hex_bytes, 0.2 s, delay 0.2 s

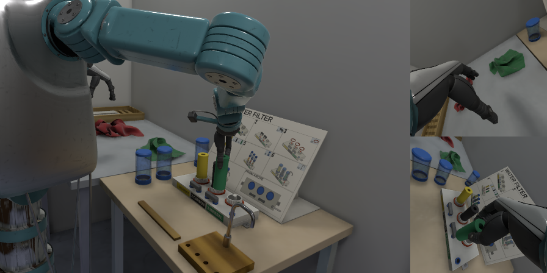R 70 315 849, 0 100 0, 20 0 98, 28, tips 15 24 124, 21 67 125, 4 68 125. L -395 234 1243, 0 100 0, -55 0 -84, 96, tips 15 12 123, 21 -106 124, 4 -106 125. Base. Camera 480, 2 28 96, 100 -7 0

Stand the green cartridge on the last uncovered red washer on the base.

7A78488A17F47F880BDC9800800800800800800800800800800800800800800800000800800800800800800800800800800800800
